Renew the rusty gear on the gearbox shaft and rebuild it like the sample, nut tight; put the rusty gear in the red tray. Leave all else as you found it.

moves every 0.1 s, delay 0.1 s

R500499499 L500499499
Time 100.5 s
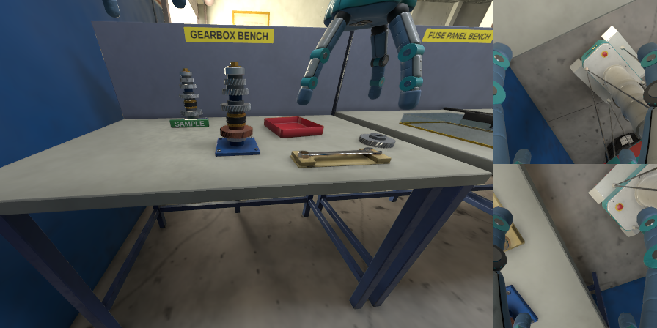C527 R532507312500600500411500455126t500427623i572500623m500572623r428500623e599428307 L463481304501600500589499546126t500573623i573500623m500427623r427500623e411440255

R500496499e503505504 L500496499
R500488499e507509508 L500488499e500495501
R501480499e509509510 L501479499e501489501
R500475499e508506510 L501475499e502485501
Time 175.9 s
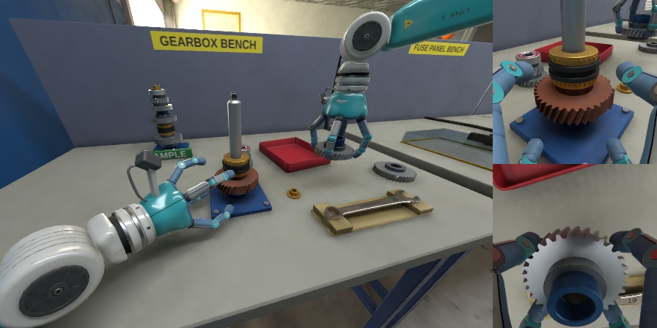C528 R553542345501600500579499439078t500454623i547500623m500545623r455500623e614469312 L482547317561505579558429459093t500553623i553500623m500447623r447500623e409543214

R513533502e501513500
R504523500t500520496i462501489r537501488e498510502
R501514499i462501489r537501488e498507502
R500507500i462501489r537501488e499505501
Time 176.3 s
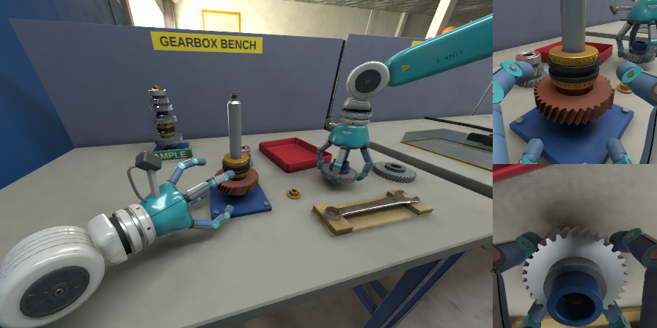C528 R560557346501600500579499439078t500454623i547500623m500545623r455500623e615474312 L482547317561505579558429460093t500553623i553500623m500447623r447500623e409543214

R500505499i462501489r537501488e499503501
R499501499i462501489r537501488
Ri462502489r537501488
Ri462502489r537502488
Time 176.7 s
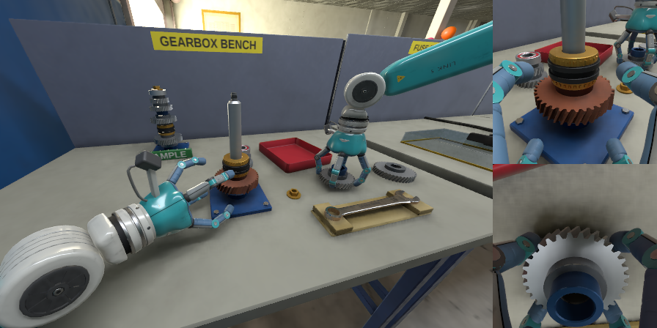C527 R560561347501600500579500439078t500454623i547500623m500545623r455500623e614476312 L482547317561505579558429459093t500553623i553500623m500447623r447500623e409543214

Ri462502489r537502488
R501500499t500515498i471501494m500472494r529501493 L501498500
Rt500505500i490500499m500490499r510500499 L505498506
R501499499t500499500i501500500m500501500r499500500 L509499512
R501498499t500498500i502500500m500502500r498500500 L512499515
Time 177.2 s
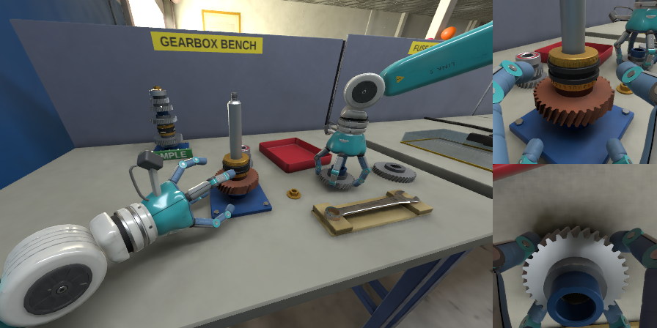C527 R560561347500600500579500439079t500453623i547500623m500545623r455500623e614476313 L483547318561505579558429459093t500553623i553500623m500447623r447500623e410543216

R500496499t500497500i503500500m500503500r497500500 L513498516
R500490499501500500500t500496500i503500500m500504500r496500500 L513498515
R500482499t500489500i512500500m500512500r487500500 L512498514
R500470499t500486500i514500500m500515500r484500500 L511499513
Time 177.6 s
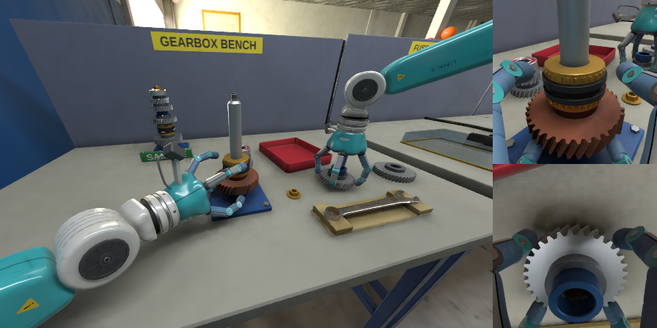C527 R560559347501600500579500439085t500450623i551500623m500549623r452500623e615475312 L488547325561505579558429459093t500553623i553500623m500447623r447500623e415542223

R498460499i511500500 L509499511
R492456498 L505499506
R484455496 L502498502
R475457494
